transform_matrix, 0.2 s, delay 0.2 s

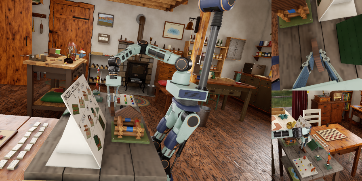R 525 155 59, -4 32 -94, 99 12 0, 22. Base. Camera 562 1354 457, -15 -96 -23, -98 12 14
matrix: -0.116 0.992 -0.043 0.525 0.938 0.124 0.325 0.155 0.328 -0.003 -0.945 0.059; gripper: 0.022
base: 0.000 0.000 0.000

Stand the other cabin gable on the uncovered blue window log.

matrix: -0.040 0.999 -0.013 0.519 0.946 0.042 0.320 0.177 0.321 0.001 -0.947 0.109; gripper: 0.000
